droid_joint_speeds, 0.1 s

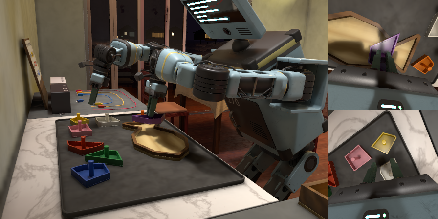R joints 134 26 -101 65 -90 80 -125, 698 -226 114, 28 -7 -96, -28 -96 -1, 38. L joints 124 7 -83 94 81 -97 87, 498 -34 95, 22 2 -98, 3 -100 -1, 15. Torso joints 356. Camera 809 984 379, -33 -91 -25, -94 34 2

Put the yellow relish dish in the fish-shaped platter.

[-0.29, -0.45, -0.01, -1.18, -0.06, -0.29, -0.48, 0.66, 0.01, -0.66, -0.08, -0.79, -0.05, 0.11, -0.05, 1.00, -0.005]
